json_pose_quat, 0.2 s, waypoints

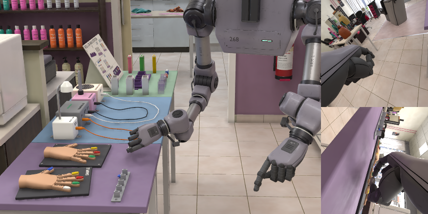R 317 -406 35, 10 -89 -45, 99 5 12, 11, tips 16 28 109, 22 62 110, 5 44 64, -12 42 58, -28 39 52. L 598 212 124, 4 -12 -99, -91 41 -9, 0, tips 27 -83 88, 26 -110 121, 5 -41 64, -11 -37 59, -27 -37 55. Base. Camera 1826 457 739, -86 -41 -30, -42 91 -2
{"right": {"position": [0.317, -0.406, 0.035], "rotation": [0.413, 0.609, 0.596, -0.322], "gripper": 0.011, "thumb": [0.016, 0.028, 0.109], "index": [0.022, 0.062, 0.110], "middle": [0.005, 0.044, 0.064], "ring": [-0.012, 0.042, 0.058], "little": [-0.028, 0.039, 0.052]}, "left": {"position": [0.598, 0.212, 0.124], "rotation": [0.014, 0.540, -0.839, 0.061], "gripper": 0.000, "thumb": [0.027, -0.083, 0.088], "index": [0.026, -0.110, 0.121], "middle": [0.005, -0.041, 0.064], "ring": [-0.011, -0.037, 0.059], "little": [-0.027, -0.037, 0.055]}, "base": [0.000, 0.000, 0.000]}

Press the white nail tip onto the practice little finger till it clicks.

{"right": {"position": [0.317, -0.406, 0.031], "rotation": [0.455, 0.594, 0.563, -0.350], "gripper": 0.000, "thumb": [0.017, 0.032, 0.107], "index": [0.022, 0.058, 0.108], "little": [-0.027, 0.039, 0.052]}, "left": {"position": [0.597, 0.211, 0.125], "index": [0.027, -0.111, 0.121], "middle": [0.005, -0.040, 0.064], "ring": [-0.011, -0.038, 0.059]}}
